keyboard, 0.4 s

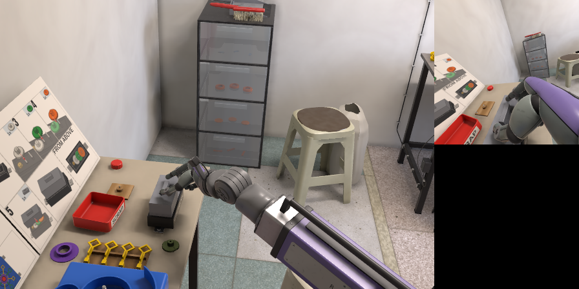R -106 734 1006, -83 54 11, 13 -1 99, 28, tips 15 13 122, 14 80 123, 7 33 72, -8 29 66, -17 30 58. Base. Camera 827, 2 52 85, 100 -3 0

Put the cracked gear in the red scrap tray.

> r19 w1 z3 thumb 0 2 0 index 1 -3 1 middle 0 1 11 ring -1 2 9 little 0 1 7
